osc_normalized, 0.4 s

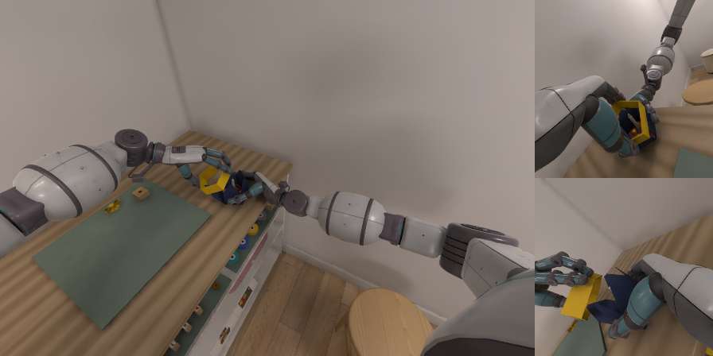R 755 -149 859, 31 93 -19, 94 -32 -6, 102, tips 21 -5 153, 30 122 155, 6 113 155. L 762 -87 937, -7 -46 -88, 16 87 -47, 97, tips 22 -2 153, 34 -121 156, 9 -117 155. Base. Head -24 44. Camera 183 -33 1464, 66 -29 -70, -41 -91 0

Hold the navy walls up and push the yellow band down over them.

[0.000, 0.000, 0.000, 0.000, 0.000, 0.000, -0.67, 0.000, 0.000, 0.000, 0.000, 0.000, 0.000, 0.000, 0.000, 0.000, -0.044, -0.221, 0.020, 0.117, -0.015, 0.084, -0.38, 0.000, 0.000, 0.000, 0.000, 0.000, 0.000, 0.000, 0.000, 0.000, 0.000, 0.000, 0.000, 0.000, 0.000]
